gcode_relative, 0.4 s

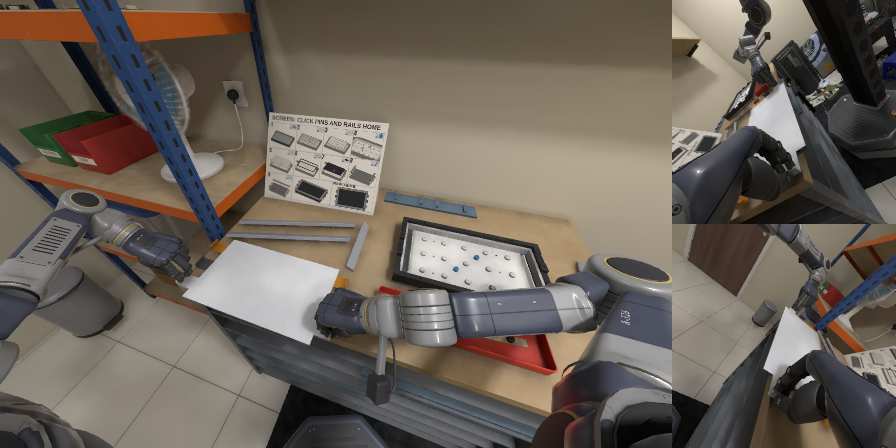R 313 1 23, 11 12 -99, 44 89 16, 0, tips 15 41 124, 23 52 125, 8 54 125, -10 40 62, -21 40 56. L 460 386 26, 1 -17 -99, 26 95 -16, 0, tips 14 -41 123, 24 -52 124, 5 -54 125, -10 -40 62, -21 -40 56. Base. Camera 116 -2 513, 73 -2 -68, -3 -100 0

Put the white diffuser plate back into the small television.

T1 G91 G1 X0.0 Y0.1 Z9.4 A0.0 B0.0 C0.0 S0.1
T1 M100 (ring) 0.1 0.4 -3.0
T1 M100 (little) -0.4 0.3 -2.4
T2 G91 G1 X0.1 Y0.6 Z8.9
T2 M100 (ring) 0.1 -0.4 -3.3
T2 M100 (little) -0.4 0.2 -2.2
